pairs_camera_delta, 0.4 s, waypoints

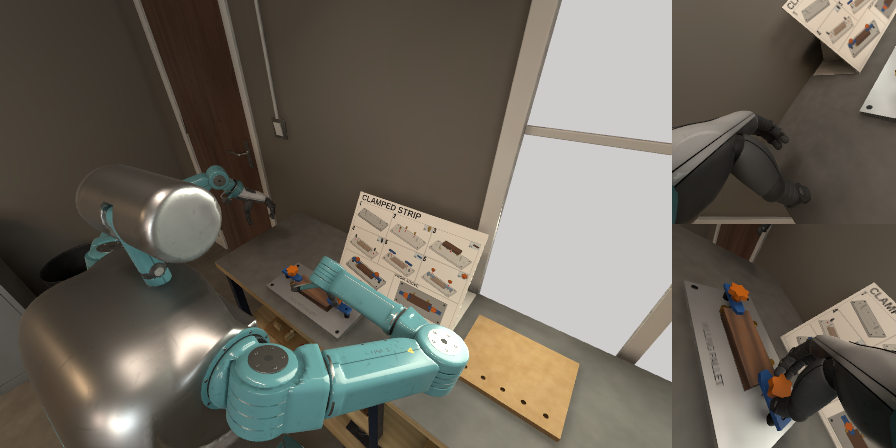R -2 218 895, 7 82 57, 17 -57 80, 28, tips 8 25 123, 25 66 125, 7 69 125. L -285 -22 1150, 7 82 56, -88 32 -35, 69, tips 15 -5 125, 24 -88 126, 7 -88 126. Base. Camera 760, -7 -82 -56

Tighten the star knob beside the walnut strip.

R: position x=+4 y=-1 z=-1 rotation rx=+0.3 ry=+6.4 rz=+4.0 grip=-15 thumb thumb_x=+15 thumb_y=+30 thumb_z=-11 index index_x=-3 index_y=-11 index_z=-4 middle middle_x=-1 middle_y=-18 middle_z=-7 | L: position x=+1 y=+0 z=+0 grip=-1 thumb thumb_x=+0 thumb_y=+0 thumb_z=+0 index index_x=+0 index_y=+0 index_z=+0 middle middle_x=+0 middle_y=+0 middle_z=+0 | base forward=+0 left=+0 turn_left=+0.0
